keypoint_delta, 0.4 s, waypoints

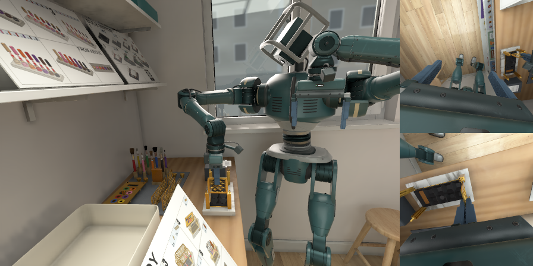R 43 375 725, -1 100 1, -12 1 -99, 1. L 328 138 582, 0 100 0, -84 0 54, 110. Base. Camera 517, -2 24 97, 100 6 0

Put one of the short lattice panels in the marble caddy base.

R500543500499501495500501504 L500500500 B500500500
